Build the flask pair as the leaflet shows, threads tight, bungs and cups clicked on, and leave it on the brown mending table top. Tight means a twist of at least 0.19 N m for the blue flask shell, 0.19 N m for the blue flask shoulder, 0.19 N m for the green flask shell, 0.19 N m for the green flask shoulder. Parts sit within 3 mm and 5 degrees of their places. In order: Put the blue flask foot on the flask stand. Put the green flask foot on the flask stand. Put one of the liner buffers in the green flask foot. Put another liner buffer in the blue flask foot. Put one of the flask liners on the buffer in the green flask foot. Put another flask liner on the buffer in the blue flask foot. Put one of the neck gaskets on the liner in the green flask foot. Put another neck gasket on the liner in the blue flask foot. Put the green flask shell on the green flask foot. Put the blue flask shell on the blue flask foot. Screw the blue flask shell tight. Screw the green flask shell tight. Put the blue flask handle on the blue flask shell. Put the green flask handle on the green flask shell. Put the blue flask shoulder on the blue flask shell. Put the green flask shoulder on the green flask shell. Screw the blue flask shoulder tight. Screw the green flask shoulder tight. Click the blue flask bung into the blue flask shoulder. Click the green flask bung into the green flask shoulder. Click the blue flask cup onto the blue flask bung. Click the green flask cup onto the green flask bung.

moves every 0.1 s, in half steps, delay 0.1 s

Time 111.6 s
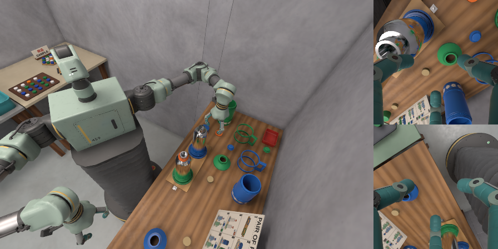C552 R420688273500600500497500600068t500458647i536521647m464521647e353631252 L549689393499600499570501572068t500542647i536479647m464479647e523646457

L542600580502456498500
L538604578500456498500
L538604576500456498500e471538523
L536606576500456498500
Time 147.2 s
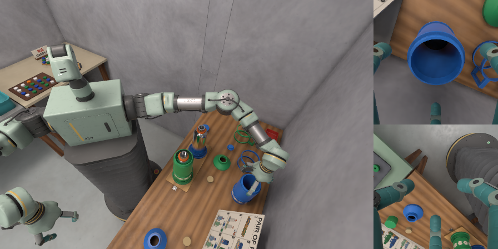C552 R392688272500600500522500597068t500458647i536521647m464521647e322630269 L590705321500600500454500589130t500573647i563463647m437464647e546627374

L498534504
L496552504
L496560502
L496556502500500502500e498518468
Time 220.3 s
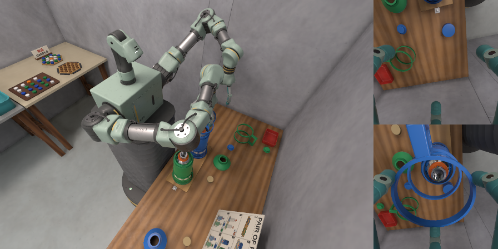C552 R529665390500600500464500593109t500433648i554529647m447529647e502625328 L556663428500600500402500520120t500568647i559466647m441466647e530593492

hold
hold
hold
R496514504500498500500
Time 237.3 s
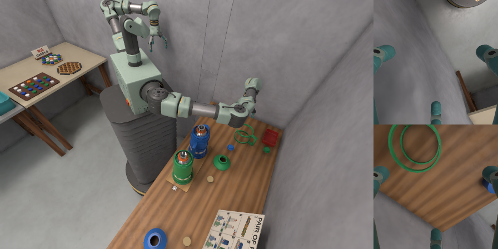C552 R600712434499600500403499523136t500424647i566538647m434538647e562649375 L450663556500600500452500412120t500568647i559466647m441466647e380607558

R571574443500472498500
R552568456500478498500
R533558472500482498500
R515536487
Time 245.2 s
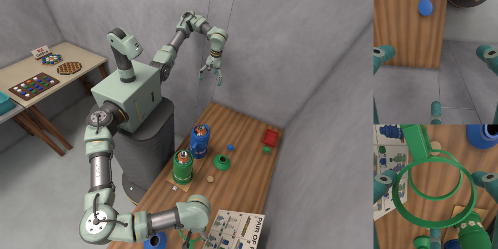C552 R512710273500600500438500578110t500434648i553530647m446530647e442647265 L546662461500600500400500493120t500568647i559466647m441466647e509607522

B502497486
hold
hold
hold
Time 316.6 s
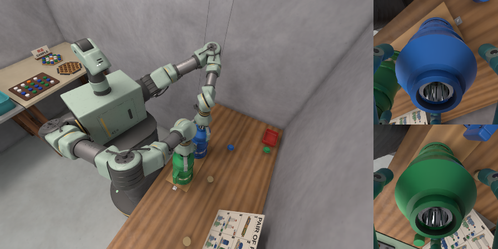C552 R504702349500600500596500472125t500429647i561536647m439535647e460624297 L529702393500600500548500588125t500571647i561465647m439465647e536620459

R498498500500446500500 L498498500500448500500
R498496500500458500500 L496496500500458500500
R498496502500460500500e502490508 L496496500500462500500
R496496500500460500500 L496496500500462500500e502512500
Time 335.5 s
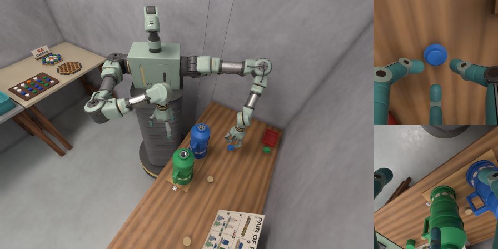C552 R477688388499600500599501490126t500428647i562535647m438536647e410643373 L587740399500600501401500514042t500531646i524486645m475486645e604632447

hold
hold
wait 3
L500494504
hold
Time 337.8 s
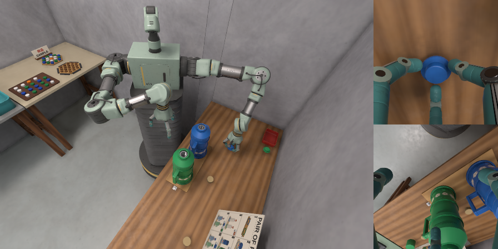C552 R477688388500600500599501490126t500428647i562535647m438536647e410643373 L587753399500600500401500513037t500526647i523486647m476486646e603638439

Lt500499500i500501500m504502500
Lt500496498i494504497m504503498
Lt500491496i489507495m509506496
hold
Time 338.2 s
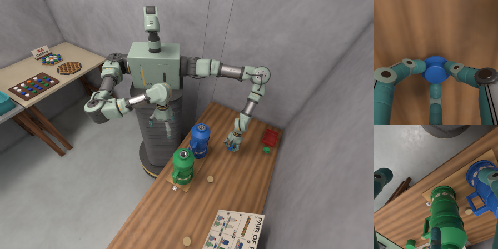C552 R477688388500600500599500490126t500428647i562535647m438536647e410643373 L587753399500600500401500513029t500521647i520489647m481489647e603638439

Li492504497
hold
L496482502
L492454502i493505497m508506496
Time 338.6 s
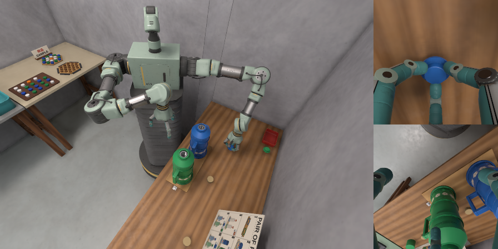C552 R477688388500600500599501490126t500428647i562535647m438536647e410643373 L587753399500600500401500513026t500521647i518489646m481489646e603638439

L478420501
L460394498e508464546
L444380497e502454534
L434376497500500500500t500490496i491506496m510507495e495440518
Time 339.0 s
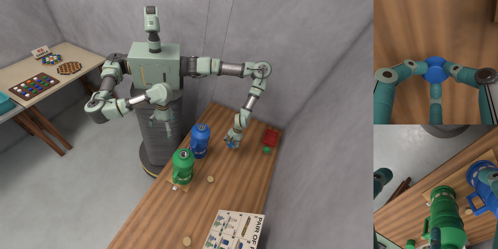C552 R477688388500600500599501490126t500428647i562535647m438536647e410643373 L583741398500600500401500513026t500520647i518490646m481489646e604634445

L430374497t500489495i489506495m512508494
L430374497i489507495
L430374497
L430374497
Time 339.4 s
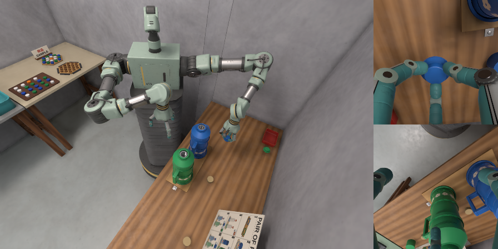C552 R477688388500600500599501490126t500428647i562535647m438536647e410643373 L572721397500600499401500513025t500520646i518490646m481489646e603624448

L428376497m512509494
L428376497
L426378497
L424380494
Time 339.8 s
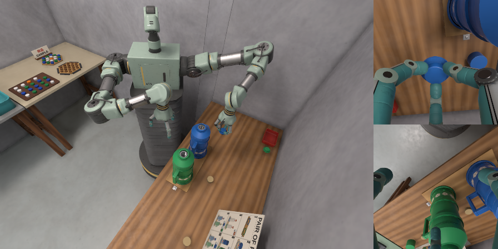C552 R477688388499600500599501490126t500428647i562535647m438536647e411643373 L561701396500600499401500513025t500520646i518490646m481489646e598610447

L416386494
L406396494
L392418493
L382448490
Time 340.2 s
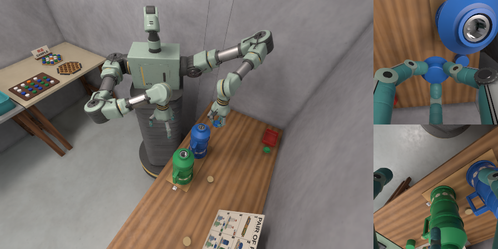C552 R477688388499600500599501490126t500428647i562535647m438536647e411643373 L547683395500600500401501513025t500520646i518490646m481489646e591597444

L390482491
L414516494
L448528498
L476524501
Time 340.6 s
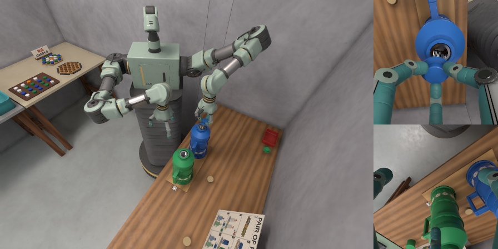C552 R477688388500600500599500490126t500428647i562535647m438536647e411643373 L531680393501600500401501513025t500520646i518490646m481489646e580588433

L492510502
Lt500493497i494504497m508507496
hold
hold
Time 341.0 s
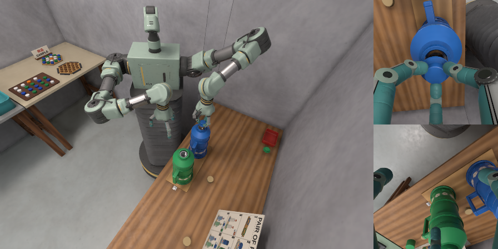C552 R478688388499600500599501490126t500428647i562535647m438536647e411643373 L529682393500600500401500513026t500520646i518490646m481490646e578588429

hold
hold
hold
hold
hold
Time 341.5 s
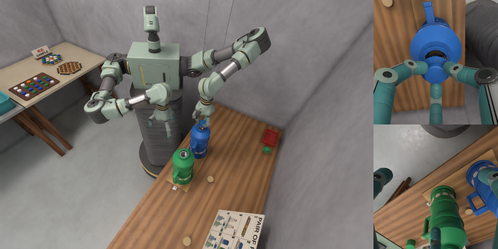C552 R477688388500600500599500490126t500428647i562535647m438536647e411643373 L529682393500600500401500513026t500520646i518490646m481490646e578588429

L498498502
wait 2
L498500502
L498500502500500498500
L498504504
L498506504
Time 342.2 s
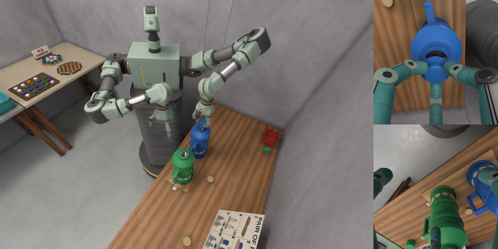C552 R477688388500600500599500490126t500428647i562535647m438536647e411643373 L529683393500600500401500513026t500520646i518490646m481490646e578589429

L498510504500500498500
L498512502
L498512502
L498512502
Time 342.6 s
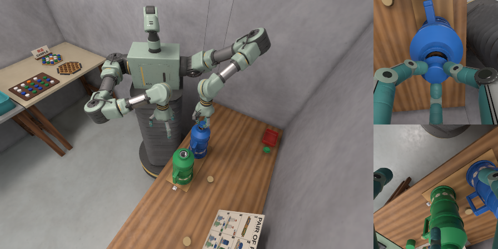C552 R477688388500600500599500490126t500428647i562535647m438536647e411643373 L529685393501600500401501513026t500520646i518490646m481490646e578589428

L498512504
L498514504t499491496i493505497m509508495
L498518504t499489496i491505497m510509495
L500522502t499489495i490506496m511509494
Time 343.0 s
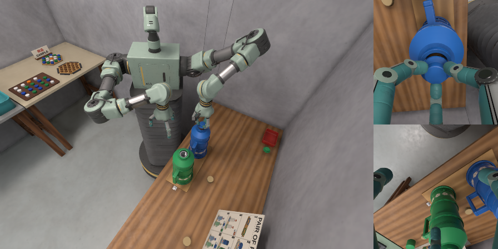C552 R477688388500600500599500490126t500428647i562535647m438536647e411643373 L529686393502600500401502513026t500521646i519490645m481490645e577589426

L500526502i487506494m512506495
L500498502500500500500
hold
L500496502502500502500
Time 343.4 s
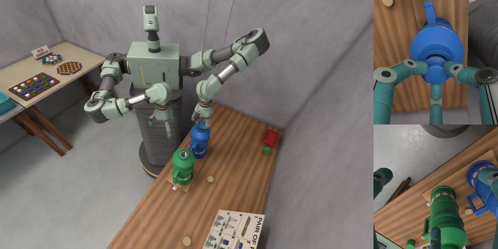C552 R477688388500600500599500490126t500428647i562535647m438536647e411643373 L529686393503600499401503513025t500520646i518490645m482490644e577589426

hold
hold
hold
L498490504
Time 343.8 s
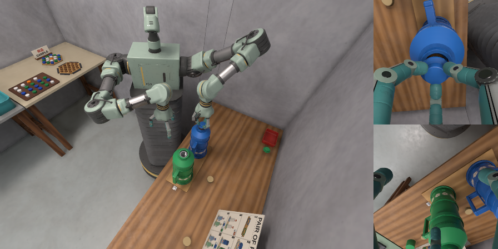C552 R477688388499600500599501490126t500428647i562535647m438536647e411643373 L529686393502600500401502513025t500520646i518490645m482490645e577589426

L498480504
Lt500492497i490506496m511506496
L498484504t500493497i492505497m509506496
Lt500493498
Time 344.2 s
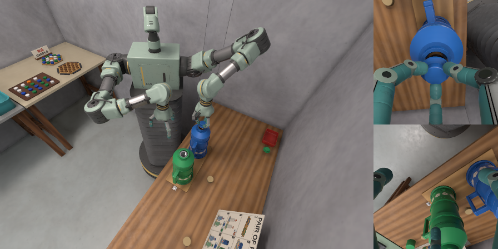C552 R477688388500600500599500490126t500428647i562535647m438536647e411643373 L529684393502600500401502513025t500520646i518490645m481489645e577588428

hold
hold
L498498502
L498498502500500502500
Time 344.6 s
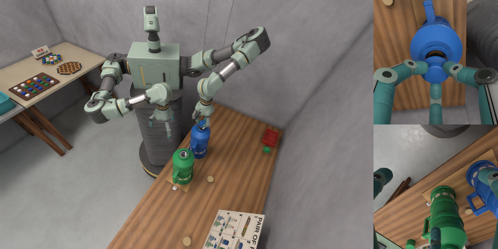C552 R477688388500600500599500490126t500428647i562535647m438536647e411643373 L529683393502600500401501513026t500520647i518490646m481489645e577588428

L498500500500500504500
L496504500
L496506502
L496508502
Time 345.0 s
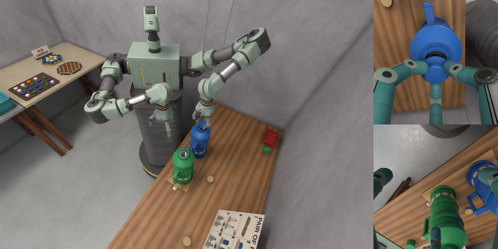C552 R477688388500600500599501490126t500428647i562535647m438536647e411643373 L529684393500600500401500513026t500520647i518490646m481489645e578589428

L498508504
L498508502
L498508504
L498506502
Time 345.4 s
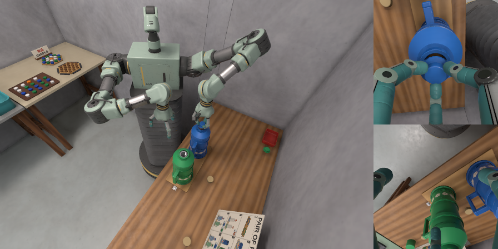C552 R477688388500600500599500490126t500428647i562535647m438536647e411643373 L529685393500600500401500513026t500520647i518490646m481489645e578589427

hold
hold
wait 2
L498502504
L498506504
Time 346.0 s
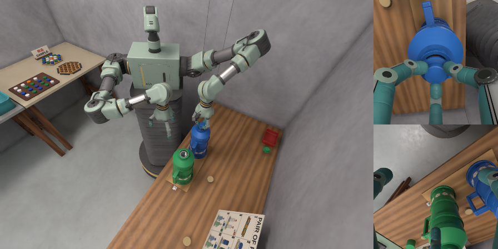C552 R477688388500600500599500490126t500428647i562535647m438536647e411643373 L529686393500600500401500513026t500520647i518490646m481489645e578590427

L498512504
L498512502
L498512502
L498512502
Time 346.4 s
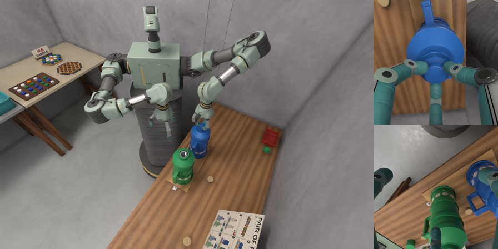C552 R477688388500600500599501490126t500428647i562535647m438536647e411643373 L529688393500600500401500513026t500520647i518490646m481489645e578590425

L498512502
L498514504t500493497i491504496m510507495
L500516502t500492497i489505496m512508494
L500518502t500491497i488506495m513509494
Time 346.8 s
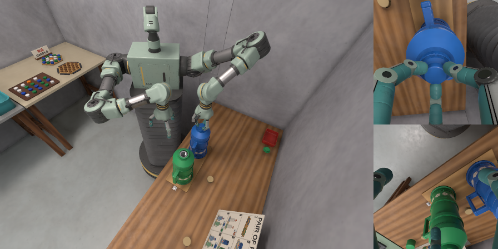C552 R477688388500600500599500490126t500428647i562535647m438536647e411643373 L529689393500600500401500514026t500520646i518490645m481489645e578591425

Lt500489496i488507495m512507495
L500498500500500500500
L500498502
hold
hold
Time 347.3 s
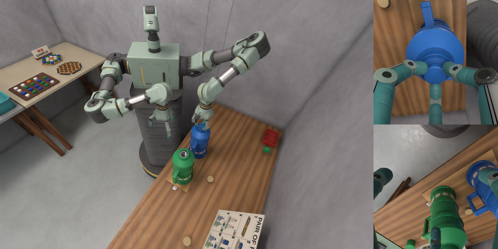C552 R477689388500600500599500490126t500428647i562535647m438536647e411643373 L529689393499600500401499514025t500519646i518489646m481489645e578591425

hold
hold
Lt500490496
L500498502t500495498i494503498m506503498
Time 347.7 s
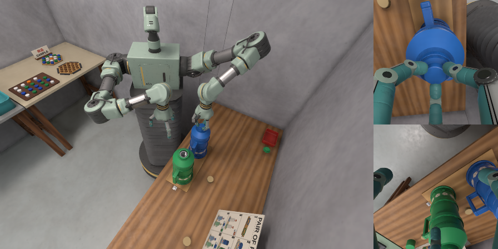C552 R477688388500600500599500490126t500428647i562535647m438536647e411643373 L529689393499600500401499514026t500520647i518489646m481489646e578591425

L500496502t500501500i501500500m499500500
Lt500502500i501499500m499499500
L498496504500498500500t500503500i502499500m498499500
Lt500503500i503498500m497498500
L498492504t500510500i508495500m492495500
L502466504t500510500
L512440509500498500500
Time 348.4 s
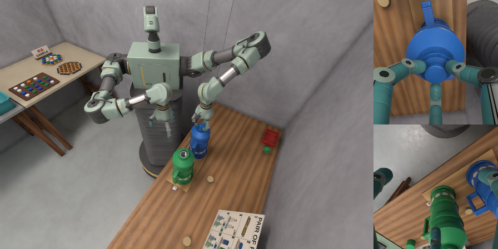C552 R477688388500600500599501490126t500428647i562535647m438536647e411643373 L529689393499600500401499513036t500526647i522487646m477487646e578591425

L539436522500480500500i503498501m498499501
L568454537500458500500
L592486550502438500500
L602512553502426498500
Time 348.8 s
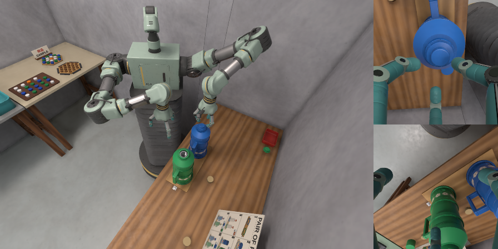C552 R477688388500600500599500490126t500428647i562535647m438536647e411643373 L534681395499600500400499504050t500533647i528484647m472483647e582589436

L604530553502420498500
L602540551502416498500
L598546553502416498500
L598548553502416498500
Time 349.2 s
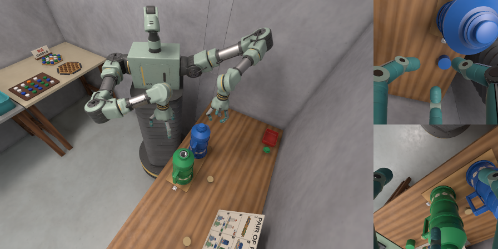C552 R478688388499600500599501490126t500428647i562535647m438536647e411643373 L551684403498600500407499462050t500533647i528483647m472484647e594598453

L598550553500416496500
L600550553500416496500
L602550549502416496500
L604550545502416498500
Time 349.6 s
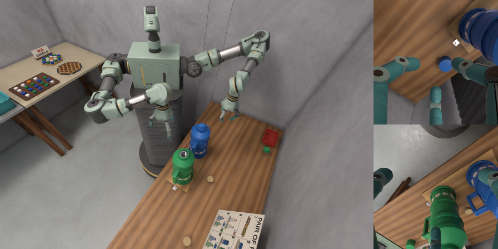C552 R477688388500600500599500490126t500428647i562535647m438536647e410643373 L567692411498600500435499424050t500533647i528483647m472484647e598606469

L604550535502416498500
L607552525500416498500
L608552511500418498500
L608552501500418498500
